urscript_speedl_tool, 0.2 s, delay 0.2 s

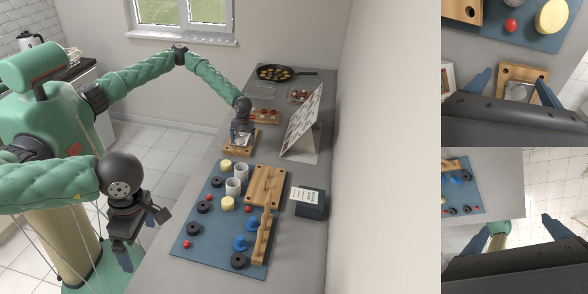R -197 588 428, 0 100 0, -21 0 -98, 110. L 88 936 1291, 0 100 0, -95 0 31, 92. Base. Camera 1900, -2 60 80, 100 3 0

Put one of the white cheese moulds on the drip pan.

speedl(in_tool([0.001, 0.003, 0.002, 0.00, 0.00, 0.00]), a=5) # right
rq_move(0) # right
speedl(in_tool([0.223, -0.052, -0.030, 0.00, -0.01, 0.07]), a=5) # left
rq_move(51) # left
set_base([0.000, 0.000, 0.00])
